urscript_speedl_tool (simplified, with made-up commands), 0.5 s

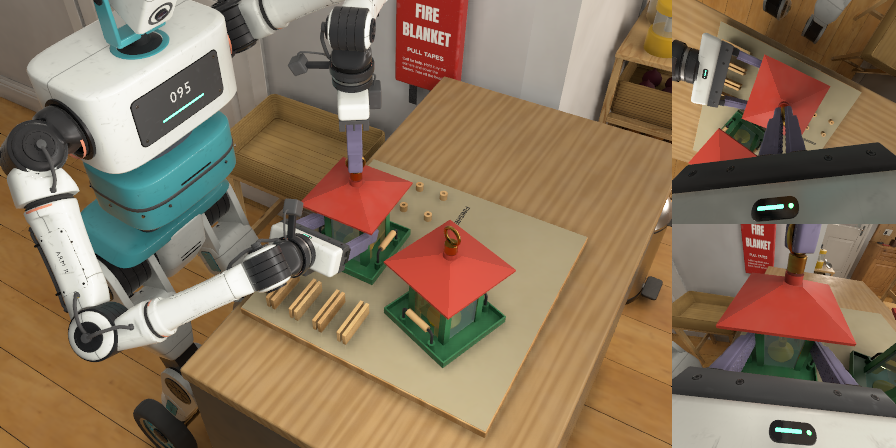R -20 920 905, 48 44 76, 84 0 -54, 89. L -4 790 931, 0 100 0, -1 0 100, 5. Base. Camera 1878, -3 71 70, 100 5 0

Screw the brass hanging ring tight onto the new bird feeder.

right: speedl(in_tool([0.000, 0.000, 0.000, 0.00, 0.00, 0.00]), a=5)
right: rq_move(98)
left: speedl(in_tool([0.002, 0.002, 0.000, 0.00, 0.00, 1.81]), a=5)
left: rq_move(255)
set_base([0.000, 0.000, 0.000])
